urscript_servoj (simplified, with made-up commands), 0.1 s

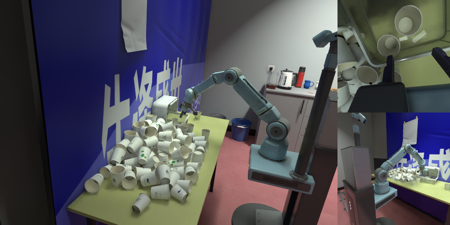R joints 15 46 -4 83 3 37 -31, 694 -183 124, 34 -3 -94, -9 -100 0, 72. Torso joints 432. Base. Camera 269 1438 743, 29 -90 -34, -94 -33 6
servoj([0.2614, 0.8039, -0.0671, 1.4467, 0.0604, 0.6508, -0.5469])
rq_move(0)
set_torso([0.432])
set_base([0.000, 0.000, 0.0000])

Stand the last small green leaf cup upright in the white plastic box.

servoj([0.3826, 0.8097, -0.0156, 1.4329, 0.0520, 0.6721, -0.6667])
set_base([0.000, 0.000, 0.0001])
